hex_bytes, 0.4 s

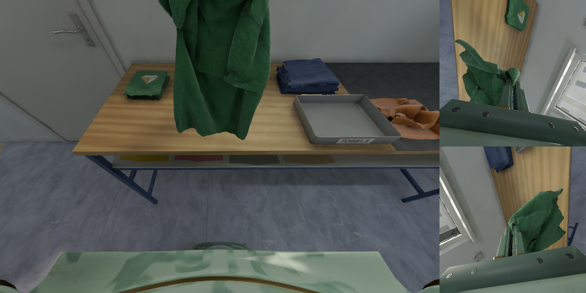R 61 27 313, -1 71 71, 0 71 -71, 5. L -79 28 322, 1 71 71, 3 -71 71, 5. Base. Head 0 55. Camera 472, 0 82 57, 100 0 0

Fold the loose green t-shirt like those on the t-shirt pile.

800800800800800800FFF800800800800800800FFF4C98037FE800800
